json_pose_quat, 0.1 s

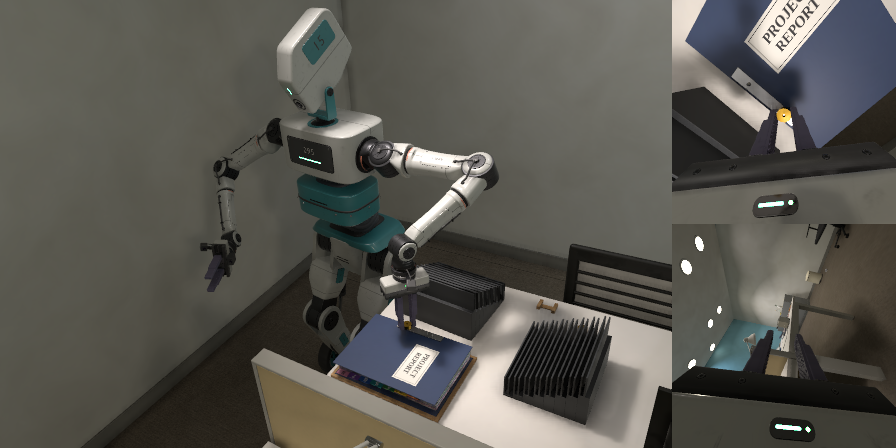R 523 -156 849, 80 60 0, 4 -5 -100, 40. L 286 471 821, 0 0 -100, 85 -52 0, 25. Base. Camera 1268 1259 1891, -60 -63 -50, -68 73 -11
{"right": {"position": [0.523, -0.156, 0.849], "rotation": [0.621, -0.643, 0.297, -0.337], "gripper": 0.040}, "left": {"position": [0.286, 0.471, 0.821], "rotation": [0.001, -0.872, -0.490, -0.002], "gripper": 0.025}, "base": [0.000, 0.000, 0.000]}

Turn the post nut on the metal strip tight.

{"left": {"position": [0.286, 0.472, 0.821], "rotation": [0.001, -0.962, -0.272, -0.003], "gripper": 0.020}}
